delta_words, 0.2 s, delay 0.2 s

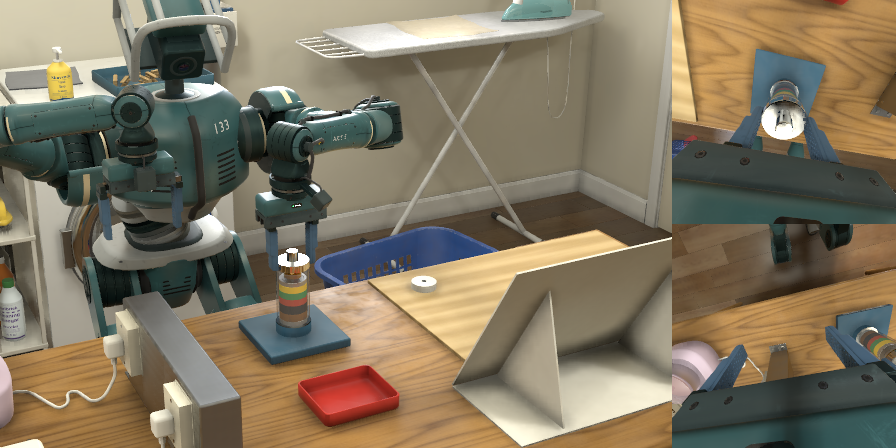R -328 694 1681, 0 100 0, 89 0 45, 110. L -75 749 1668, 0 100 1, -90 1 -43, 57. Base. Camera 902, 0 38 92, 100 0 0

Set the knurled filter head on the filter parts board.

R right 0 L up 5 ccw 51 close 10 B500500500
